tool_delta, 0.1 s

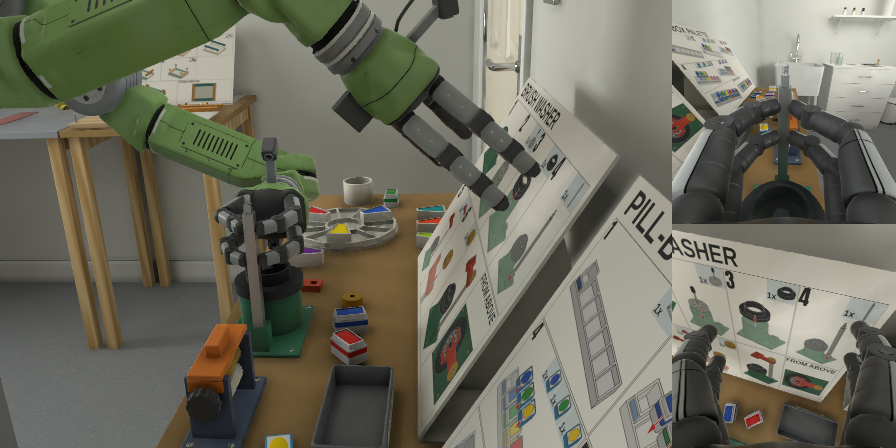R 122 161 602, 70 71 13, 18 0 -98, 126, tips 18 -74 147, 18 74 147, -18 74 147, -18 -74 147. L -105 266 687, -10 -1 -100, -100 0 10, 5, tips 18 10 145, 18 -10 145, -18 -10 145, -18 10 145. Base. Camera 1197, -2 34 94, 100 5 0

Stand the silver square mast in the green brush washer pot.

R500500500t500500500i500500500m500500500r500500500 L495500501500500500495t500467478i500546463m500546462r500455464 B500500500
